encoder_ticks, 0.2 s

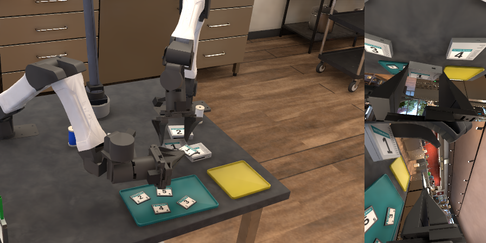R joints 26 47 99 -56 33 90, 460 85 119, 11 99 1, 0 -1 100, 2. L joints 36 -3 121 35 103 24, 335 128 71, 49 -7 -87, 16 99 0, 69. Camera 1405 -461 857, -75 43 -51, 44 89 11
2348,2581,3173,1408,2421,3077,2,2455,2009,3430,2446,3221,2317,69

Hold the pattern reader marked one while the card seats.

2348,2581,3173,1408,2421,3077,0,2374,1964,3430,2465,3118,2125,64
